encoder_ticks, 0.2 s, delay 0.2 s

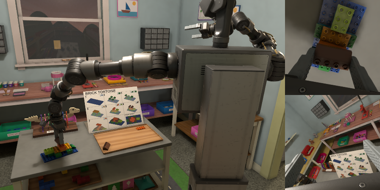R joints 99 24 -50 127 -65 -27 -21, 487 33 696, 55 82 -16, 71 -56 -43, 110. L joints 51 84 -103 56 -42 23 23, 229 801 91, 0 0 -100, 75 66 0, 62. Torso joints 836. Base. Camera -878 341 738, 95 -2 -31, -1 -100 2
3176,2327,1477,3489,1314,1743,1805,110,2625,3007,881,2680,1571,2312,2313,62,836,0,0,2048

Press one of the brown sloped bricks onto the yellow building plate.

3177,2327,1477,3490,1314,1743,1806,110,2570,2970,857,2589,1633,2385,2269,53,836,0,0,2048
